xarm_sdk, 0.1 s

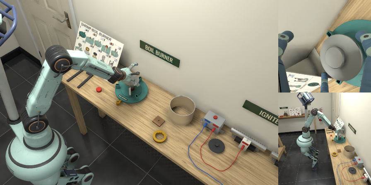R 611 -25 145, 71 23 -67, -64 -19 -74, 137, tips 0 -77 147, 66 38 147, -67 38 147. Base. Camera -105 -920 1330, 42 49 -76, 76 -66 0
arm.set_servo_cartesian([610.5, -25.2, 144.9, -132.0, 0.9, -72.5])
arm.set_gripper_position(820)
arm.move_thumb(0.0, -76.5, 146.8)
arm.move_index(66.3, 38.1, 147.0)
arm.move_middle(-66.5, 38.2, 146.6)
base.move(0.0, 0.0, 0.0)

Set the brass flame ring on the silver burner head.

arm.set_servo_cartesian([596.0, -39.0, 167.9, -131.6, 1.1, -73.0])
arm.set_gripper_position(691)
arm.move_thumb(0.0, -66.2, 146.7)
arm.move_index(56.3, 33.1, 147.0)
arm.move_middle(-56.9, 32.9, 146.5)
